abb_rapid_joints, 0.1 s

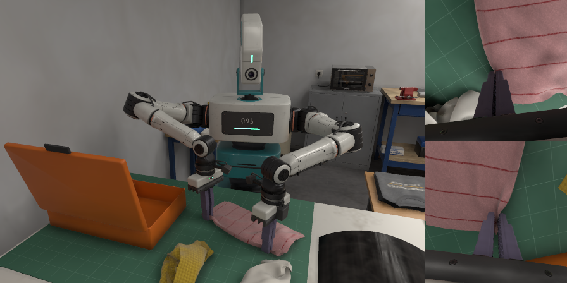R joints 114 30 -118 111 -76 67 14, 412 -107 14, 2 3 -100, 86 -51 0, 8. L joints 97 20 -102 71 -78 82 -71, 546 101 14, -2 -4 -100, -86 51 0, 2. Torso joints 404. Base. Camera 1317 96 629, -92 -19 -34, -19 98 -1
T_ROB_R: MoveAbsJ [113.7,29.9,-117.6,110.9,-75.9,67.0,14.1], vmax, fine, tool0;
T_ROB_R: g_MoveTo 8.1;
T_ROB_L: MoveAbsJ [97.4,19.8,-102.4,71.2,-77.5,82.1,-70.7], vmax, fine, tool0;
T_ROB_L: g_MoveTo 1.8;
Set_torso [404.1];
Set_base [0.0,0.0,0.0];

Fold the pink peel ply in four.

T_ROB_R: MoveAbsJ [113.4,29.8,-117.7,111.0,-75.8,66.9,14.3], vmax, fine, tool0;
T_ROB_R: g_MoveTo 7.6;
T_ROB_L: MoveAbsJ [97.0,19.7,-102.6,71.0,-77.6,82.0,-70.8], vmax, fine, tool0;
T_ROB_L: g_MoveTo 0.0;
Set_base [0.0,-0.1,0.0];
